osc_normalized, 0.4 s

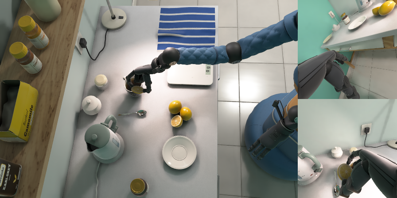R 686 -573 139, 60 27 -76, 30 -95 -10, 30, tips 17 14 110, 27 78 111, 6 44 65, -13 42 58. L 427 -66 17, 0 0 -100, -100 0 0, 96, tips 17 13 122, 29 -106 123, 6 -107 125, -18 -107 121. Camera 893 -36 1287, -17 -37 -91, -77 63 -12

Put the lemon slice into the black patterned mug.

[-0.035, -0.302, -0.120, 0.000, 0.000, 0.000, 0.69, 0.000, 0.000, 0.000, 0.000, 0.000, 0.000, 0.000, 0.000, 0.000, 0.000, 0.000, 0.000, 0.000, 0.000, 0.000, 0.000, 0.000, 0.000, -1.00, 0.000, 0.000, 0.000, 0.000, 0.000, 0.000, 0.000, 0.000, 0.000, 0.000, 0.000, 0.000]
